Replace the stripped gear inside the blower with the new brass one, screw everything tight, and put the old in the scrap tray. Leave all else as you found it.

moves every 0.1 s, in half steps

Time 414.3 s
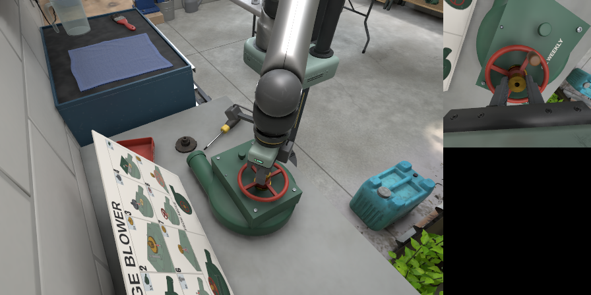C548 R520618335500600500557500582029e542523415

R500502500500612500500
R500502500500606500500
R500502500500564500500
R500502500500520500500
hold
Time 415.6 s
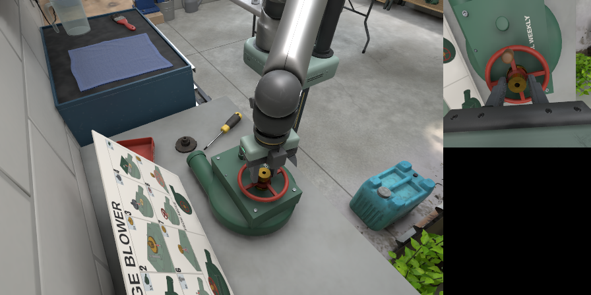C548 R520619335500600500593500537038e547524414

R500498500500428500500
R497498499500398500500
R497498499500388500500
R500500500500386500500
R502500499500388500500
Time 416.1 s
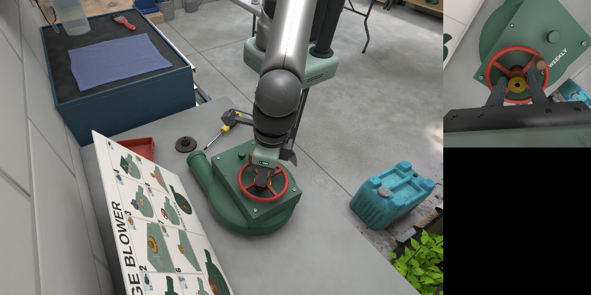C548 R519618335500600500519500598038e540522415

R500500500500388500500
R500500500500388500500
R500500500500388500500
R500500500500388500500
R500500500500388500500
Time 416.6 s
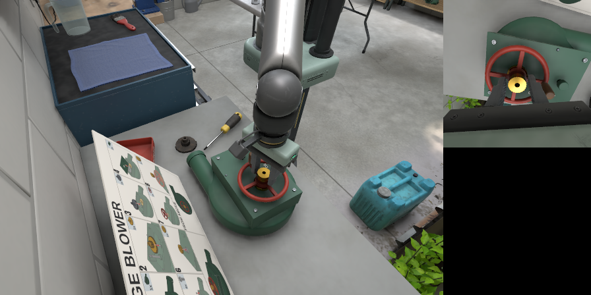C548 R519618335500600499422500563038e532522417

R500500500500388500500
R500500500500388500500
R500500500500388500500
R500502500500388500500
R500502500500388500500
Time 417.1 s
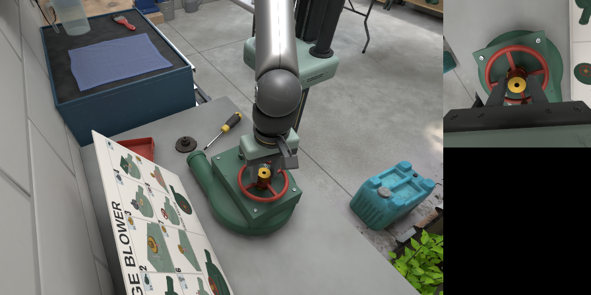C548 R519618335500600500408500460038e523523418

R500500500500388500500
R500500500500386500500
R500500500500388500500
R500500500500388500500
R500500500500388500500
